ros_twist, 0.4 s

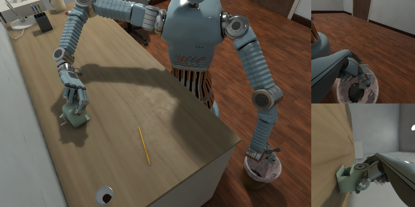R 553 -425 828, 73 -20 -65, 45 86 24, 64, tips 16 44 128, 25 124 129, 6 124 128, -10 64 57, -22 62 51. L 348 498 360, 25 69 -68, 94 0 34, 31, tips 16 -52 129, 16 -129 128, 7 -70 67, -9 -64 58, -22 -63 51. Camera 1003 56 1487, -62 -18 -77, -21 98 -6

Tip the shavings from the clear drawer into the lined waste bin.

right_twist: {linear: {x: 0.000, y: 0.000, z: 0.000}, angular: {x: 0.00, y: 0.00, z: 0.00}}
right_gripper: {position: 0.049}
right_thumb: {thumb_x: 0.000, thumb_y: 0.000, thumb_z: 0.000}
right_index: {index_x: 0.000, index_y: 0.000, index_z: 0.000}
right_middle: {middle_x: 0.000, middle_y: 0.000, middle_z: 0.000}
right_ring: {ring_x: 0.000, ring_y: 0.000, ring_z: 0.000}
right_little: {little_x: 0.000, little_y: 0.000, little_z: 0.000}
left_twist: {linear: {x: -0.007, y: -0.025, z: -0.014}, angular: {x: 0.69, y: -0.17, z: -0.11}}
left_gripper: {position: 0.016}
left_thumb: {thumb_x: 0.000, thumb_y: 0.000, thumb_z: 0.000}
left_index: {index_x: 0.000, index_y: 0.000, index_z: 0.000}
left_middle: {middle_x: 0.000, middle_y: 0.000, middle_z: 0.000}
left_ring: {ring_x: 0.000, ring_y: 0.000, ring_z: 0.000}
left_little: {little_x: 0.000, little_y: 0.000, little_z: 0.000}
